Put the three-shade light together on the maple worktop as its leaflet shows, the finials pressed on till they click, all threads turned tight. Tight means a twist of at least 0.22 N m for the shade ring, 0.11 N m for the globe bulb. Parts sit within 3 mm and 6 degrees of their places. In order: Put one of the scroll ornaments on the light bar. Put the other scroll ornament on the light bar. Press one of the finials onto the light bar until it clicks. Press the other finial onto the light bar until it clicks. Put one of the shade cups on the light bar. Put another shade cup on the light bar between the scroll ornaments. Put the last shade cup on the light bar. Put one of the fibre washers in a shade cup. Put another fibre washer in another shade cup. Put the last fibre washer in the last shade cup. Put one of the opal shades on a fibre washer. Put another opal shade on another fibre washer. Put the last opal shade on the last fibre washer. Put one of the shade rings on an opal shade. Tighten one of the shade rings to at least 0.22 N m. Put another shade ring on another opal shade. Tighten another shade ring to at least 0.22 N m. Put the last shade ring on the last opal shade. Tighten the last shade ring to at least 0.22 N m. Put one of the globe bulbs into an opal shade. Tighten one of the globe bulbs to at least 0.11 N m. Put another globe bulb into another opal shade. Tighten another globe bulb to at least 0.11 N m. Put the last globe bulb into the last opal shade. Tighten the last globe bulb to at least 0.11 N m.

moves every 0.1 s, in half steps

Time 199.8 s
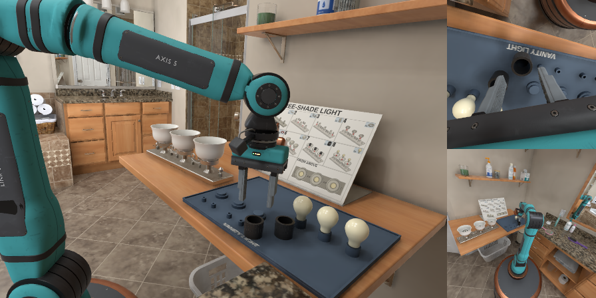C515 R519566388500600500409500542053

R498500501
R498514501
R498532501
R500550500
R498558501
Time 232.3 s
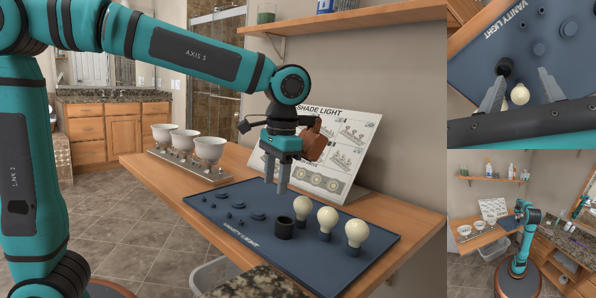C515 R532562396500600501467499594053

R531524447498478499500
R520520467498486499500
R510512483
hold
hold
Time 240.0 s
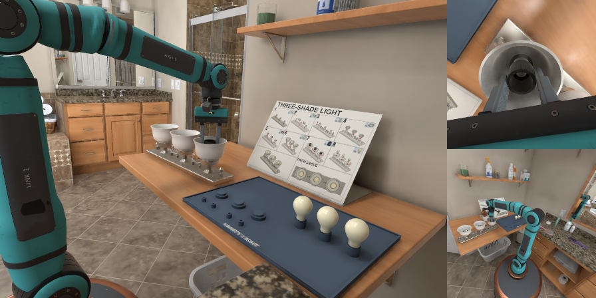C515 R489559481500600500401500489041

hold
R500510498
R500522498
R500530498
R498528498
R498522498
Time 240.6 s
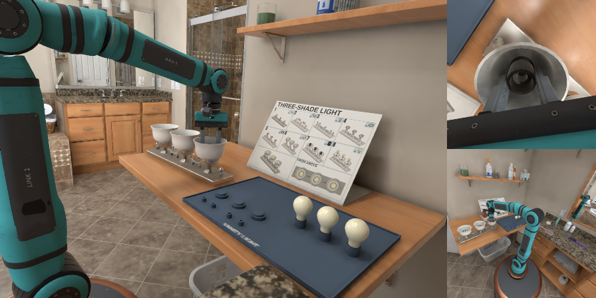C515 R489564481499600500401499489041

R498516498500506498500
R498508498500544498500
R498504498500588500500
R500504498500622500500
R500504498500634500500
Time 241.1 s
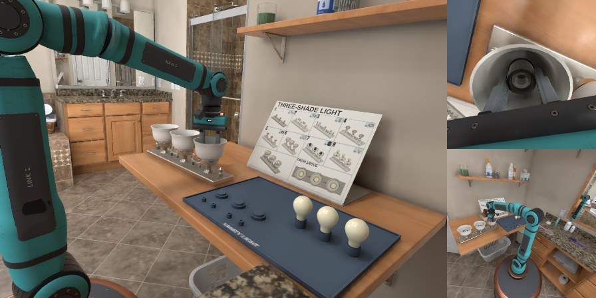C515 R489566481500600500405500530041

R499504496500638500500
R498504497500640500500
R499504496500640500500
R500504497500640500500
R499504497500640500500
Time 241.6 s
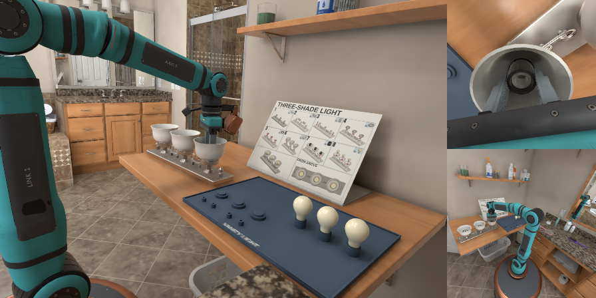C515 R489566481500600500477500597041

R499504498500640500500
R498504496500640500500
R497504496500640500500
R498504496500640500500
R498504497500640500500
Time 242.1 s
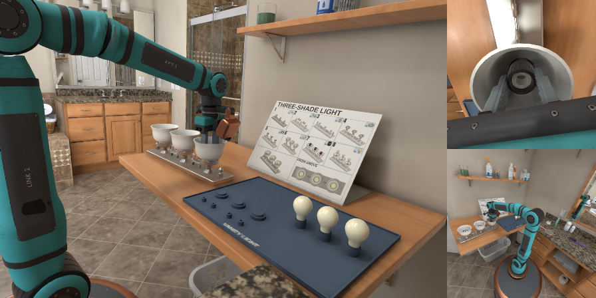C515 R489566481500600500573500568041

R497504497500640500500
R499504497500640500500
R499504497500640500500
R498504498500632500500
R498502498500594500500
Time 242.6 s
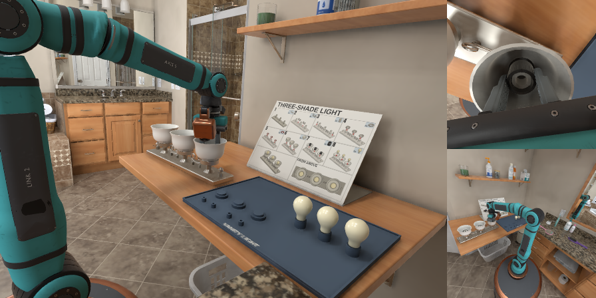C515 R489566481500600500596500472041

hold
hold
hold
hold
R498502496500466500510
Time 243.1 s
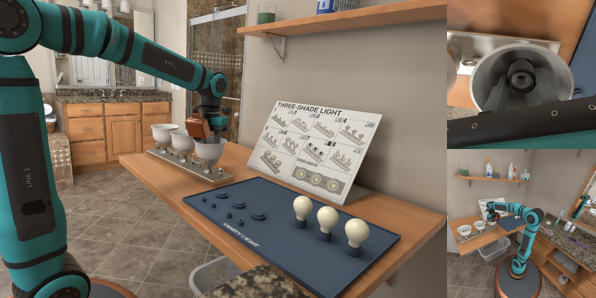C515 R489566481500600500588500453041

R498502496500428500509
R498502496500392500500
R497500499500376500500
R498498498500366500500
R498498500500362500500
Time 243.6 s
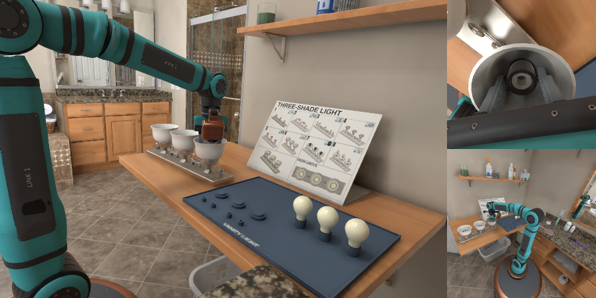C515 R489567481500600500597500524050

R500496498500362500500
R499496497500362500500
R500498497501362498500
R499498498502362499500
R497498499502362499500
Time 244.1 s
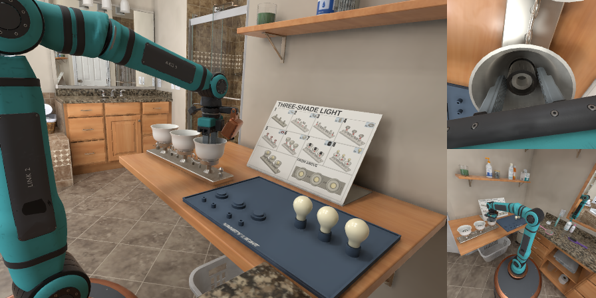C515 R489567481500600500528500596050

R498498499500362500500
R498498498500362500500
R498498498500362500500
R499496497500362500500
R499496497500362500500
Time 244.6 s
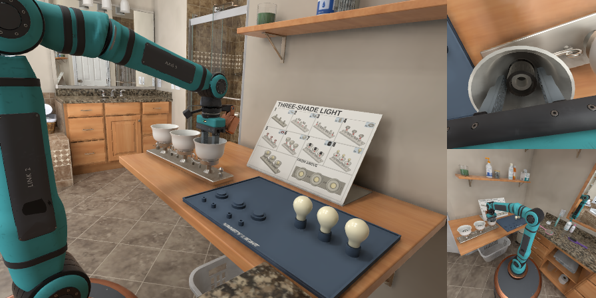C515 R489567481500600499431500572050

R500496497501362501500
R499498498503360501500
R499498498502360499500
R498498498500362500500
R498498498500362500500
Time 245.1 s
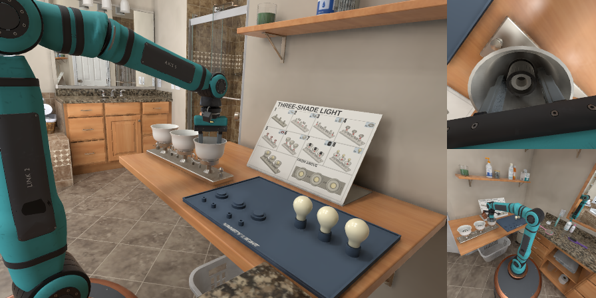C515 R489567481500600500403500476050

R500498500500362500500
R501498498500362500500
R498498499500362500500
R499498498500362500500
R499498498500362500500
